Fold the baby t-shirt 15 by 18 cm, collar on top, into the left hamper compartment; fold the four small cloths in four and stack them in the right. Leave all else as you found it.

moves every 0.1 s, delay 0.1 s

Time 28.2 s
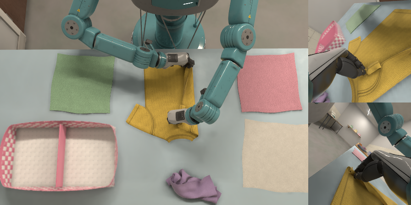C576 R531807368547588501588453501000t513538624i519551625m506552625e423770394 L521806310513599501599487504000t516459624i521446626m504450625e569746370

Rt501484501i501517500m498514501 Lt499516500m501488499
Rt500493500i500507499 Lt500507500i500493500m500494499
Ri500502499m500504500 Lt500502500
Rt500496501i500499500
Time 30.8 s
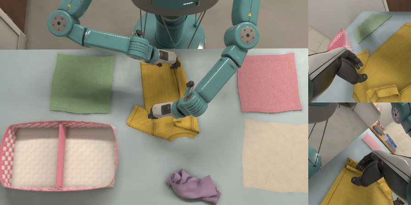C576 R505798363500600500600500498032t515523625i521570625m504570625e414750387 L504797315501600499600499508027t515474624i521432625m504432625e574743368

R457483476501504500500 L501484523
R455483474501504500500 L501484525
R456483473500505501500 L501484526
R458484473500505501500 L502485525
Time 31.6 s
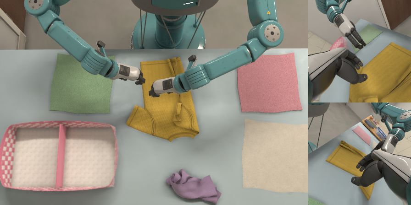C576 R472785344500600500599500487032t515523625i521570625m504570625e400739397 L505785334501600499600499508027t515474624i521432625m504432625e591740369

R493498495
R498499498 L500499501
hold
L500500500
Lt500498500i500502500m500502500
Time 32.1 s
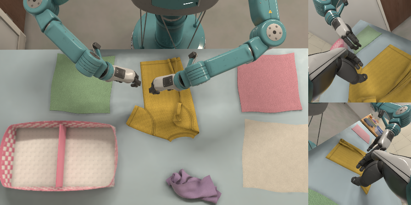C576 R470784343500600500599500486032t515523625i521570625m504570625e400739397 L505784335501600500600499508027t515474624i521432625m504432625e592739368

R502501502 L502501503t500496500i500504500m500504500
R503503504 L503502507
R505506507500501500500 L506503513500499500500t501497500i500501500m500501500
R507508509 L508505517t501488497i500507498m500503499
R509510512500501500500 L510506521500499500500t500498500i500501500m500501500
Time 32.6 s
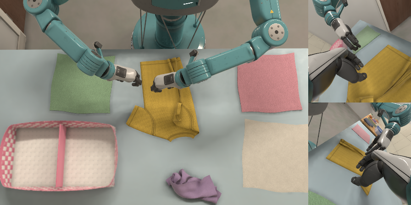C576 R472786345500600500599500485032t515523625i521570625m504570625e399740398 L507785339501600500600499509020t515470624i521435625m504435625e596741370

R510511514500501500500 L511507525501498501500t500493498i500505499m500503499
R511512515 L513508528t499506502i500497502m500499501
R512514516500501500500 L514509529500499500500i500498501
R512514516 L513509529500499500500e520503509
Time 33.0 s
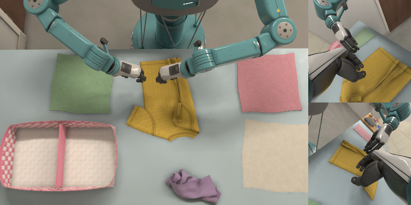C576 R476790350500600500599500484032t515523625i521570625m504570625e399741399 L512788348500600500599500510011t515465623i521439625m504438624e603743372

R511514516500501500500 L512510528501498500500t500502500e519503509
R510514514500501499500 L512510526
R509514512500501499500 L510509523
R507512510 L507509518
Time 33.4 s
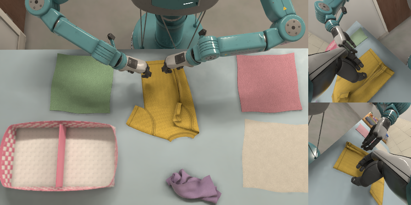C576 R481797357500600500598500483032t515523625i521570625m504570625e399745400 L518793362500600500599500513019t515470624i521436625m504436625e613745377

R506511508 L505510514500499500500
R503511505 L504510509
R502510503 L503510506
R502510503 L501510505
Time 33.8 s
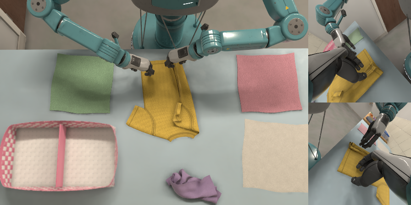C576 R483802360500600500598500482032t515523625i521570625m504570625e400747401 L520797367500600500599500514019t515470624i521436625m504436625e615748379

R501510503 L500511505
R501509502 L501511504
R501508501 L501509503
R501506501 L501507502
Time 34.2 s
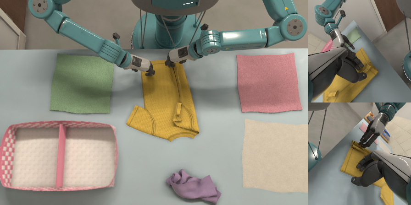C576 R484806361500600500598500482032t515523625i521570625m504570625e400749401 L520801369500600500599500514019t515470624i521436625m504436625e616750381

R500504501 L500505501
hold
R500501500 L500501500
hold
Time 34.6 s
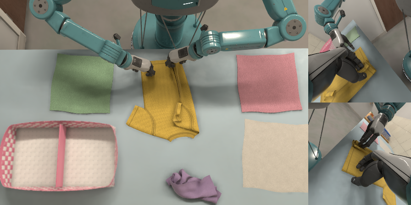C576 R484807361500600500598500482032t515523625i521570625m504570625e400749402 L520803369500600500599500514019t515470624i521436625m504436625e616751381

hold
L500501500
R500501500 L500502500
R500503500 L500504500
R500504500500501499500 L500505500
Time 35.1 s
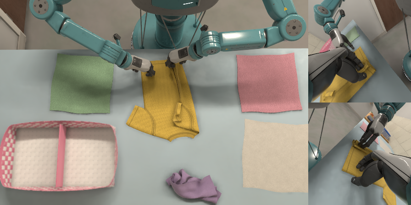C576 R484808361500600500598500482032t515523625i521570625m504570625e400749402 L520804369500600500599500514019t515470624i521436625m504436625e616752381

L500504500
R499502500 L500503501
L500502501
hold
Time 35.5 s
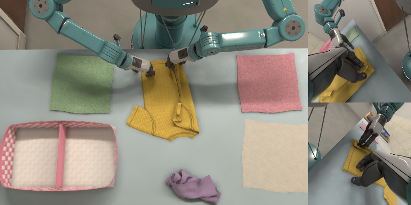C576 R484809361501600500598499482032t515523625i521570625m504570625e400750402 L520805369500600500599500514019t515470624i521436625m504436625e616752382

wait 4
Ri500501500
hold
hold
Lt500495500i500505500m500505500
hold
Li500506500m500506500
Rm500501501 Lt500496500i500506500m500506500
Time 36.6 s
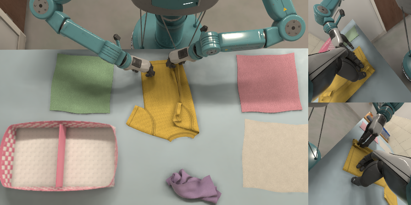C576 R484809361501600500598499482032t515523625i521571625m504570625e400750402 L520805369500600500599500514009t515466624i521441626m504441626e616752382

Ri499500501 Lt500496500i500506500m500506500
Lt500496500i500506500m500506500
Lt500496500i500506499m500506499
Lt500496500i500506498m500506499
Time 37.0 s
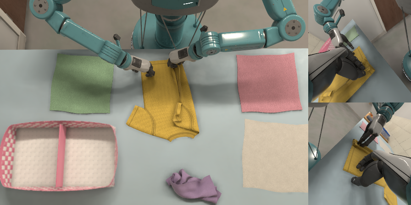C576 R484809361501600500598499482032t515523625i520570626m504571626e400750402 L520805369500600500599500514000t515462624i521447626m504447626e616752382

Lt500495500i500505499m500505500
Lt500494500i500504499
Ri501500499 Lt500493500
Lt501493499
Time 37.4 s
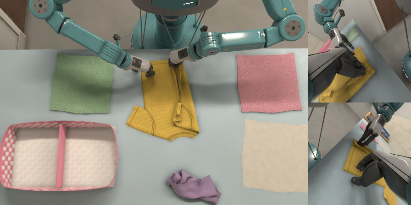C576 R484809361501600500598498482032t515523625i520570626m504571626e400750402 L520805369500600500599500514000t514460626i521450625m504452626e616752382

Rm500500499 Lt502486495i499508497m500505497
Lt503473489i498517492m501509495
Lt504465483i497523488m501512493
Li497523488
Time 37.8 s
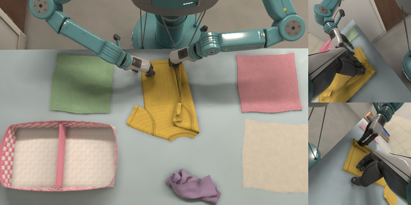C576 R484809361501600500598499481032t515523625i521570625m504570625e400750402 L520805369500600500599500514000t514456625i521450625m505453625e616752382

hold
hold
Rm499500501
Rt500500499
Rm500500501
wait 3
Rt500500501i500500501 L501499500500501499500
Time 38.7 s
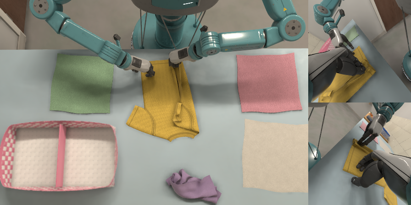C576 R484809361501600500598499482032t515523624i521570625m504570626e400750402 L520805369500600500599500514000t514455625i522451625m505453625e616752382

L504497500
L507496500500501500500
L509494500500501500500
L511493500500501500500
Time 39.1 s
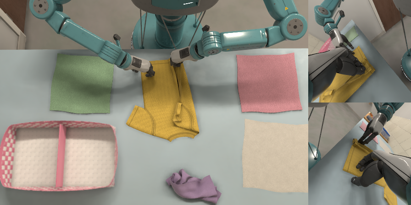C576 R484809361501600500598498482032t515523625i521570626m504570626e400750402 L523804370500600500599500512000t514455625i522451625m505453625e618751382

L512493501500502500500
Rm500501500 L513495501
L513497501500501500500
Ri499501499 L513499501500501500500
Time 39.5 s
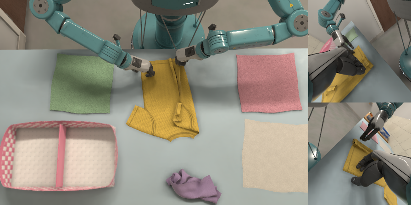C576 R484809361502600500598498481032t515523625i521570626m504570625e400750402 L528801370500600500599500510000t514455625i522451625m505453625e623748385

L513500501500501501500t501502500i499499500m499496500
L515501501500501503500
R500501500i500501500 L517502501500501504500
L517503502500501505500t501491497i499507498m500502499
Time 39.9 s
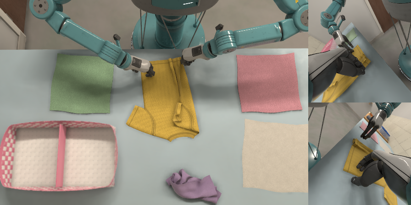C576 R484809361501600500598499482032t515523625i520571625m504571625e400750402 L535802370497600500600503509000t514458625i521448626m504450625e629747390

L517503502500501505500t502489496i499508497
Ri501500500 L516503502500501505500t501495498i500504498m500501499e517494516
L515503502499501505500t501498499i500502499m500499500
Rt500500499 L514503502499501505500t501498499m500500499
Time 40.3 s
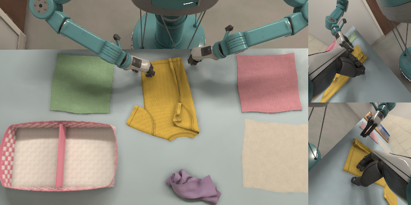C576 R484809361501600500598499481032t515523625i521571625m504571625e400750402 L541803371489599499599511507000t514457624i521449626m504450625e636745397

L512503502500501505500t501497499m500501500
Rm501500500 L508502500i500503499
L505501500500500502500t501496499
Rt500500501i500500501
